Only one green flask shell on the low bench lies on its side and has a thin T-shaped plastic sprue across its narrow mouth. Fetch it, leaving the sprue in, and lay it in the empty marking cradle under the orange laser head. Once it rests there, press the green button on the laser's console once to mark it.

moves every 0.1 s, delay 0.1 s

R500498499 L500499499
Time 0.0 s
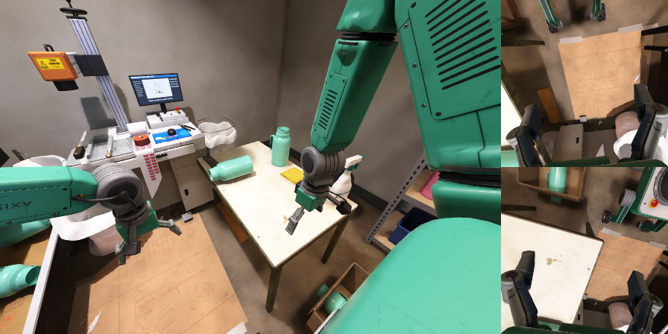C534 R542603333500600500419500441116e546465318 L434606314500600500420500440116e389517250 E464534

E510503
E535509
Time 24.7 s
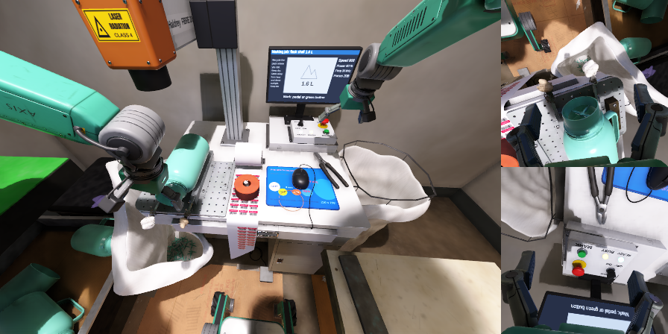C545 R579575386503593537400500508116e564482293 L437588311471596502405471508116e377495297 E505545

hold
hold
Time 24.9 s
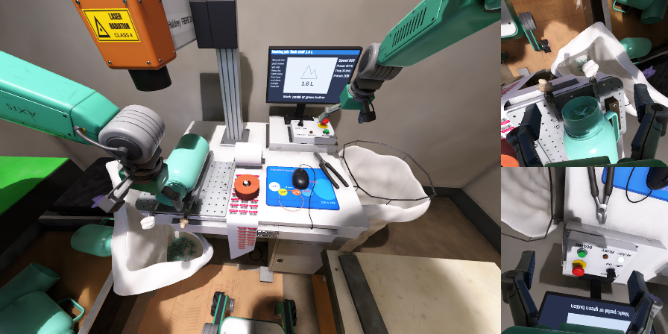C545 R579575386503593537400500508116e564482293 L437588311471596502405471508116e377495297 E505545

hold
hold
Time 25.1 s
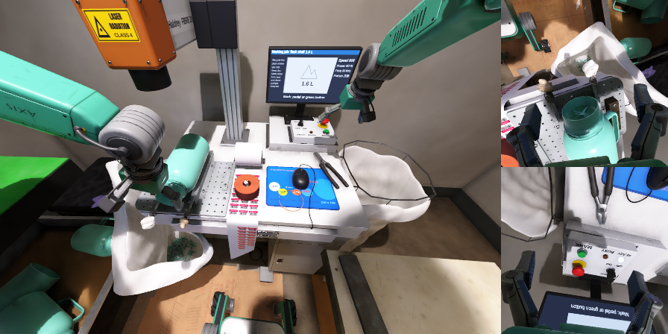C545 R579575386503593537400500508116e564482293 L437588311471596502405471508116e377495297 E505545

hold
hold
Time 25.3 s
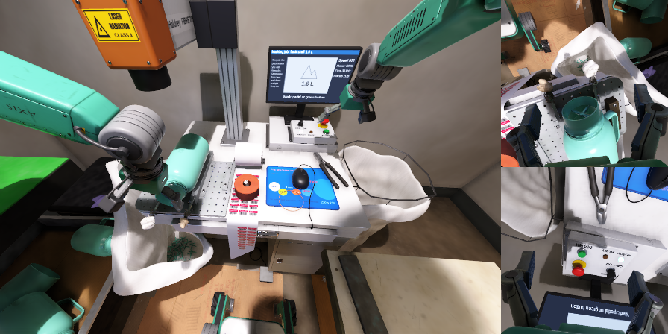C545 R579575386503593537400500508116e564482293 L437588311471596502405471508116e377495297 E505545

hold
hold
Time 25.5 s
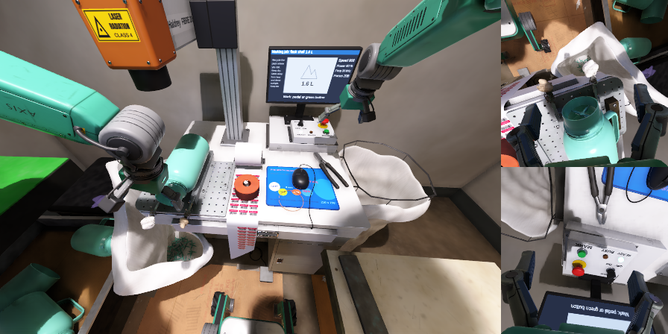C545 R579575386503593537400500508116e564482293 L437588311471596502405471508116e377495297 E505545

hold
hold
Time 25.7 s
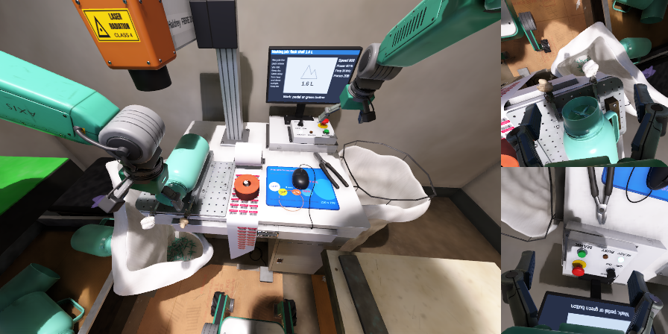C545 R579575386503593537400500508116e564482293 L437588311471596502405471508116e377495297 E505545

done
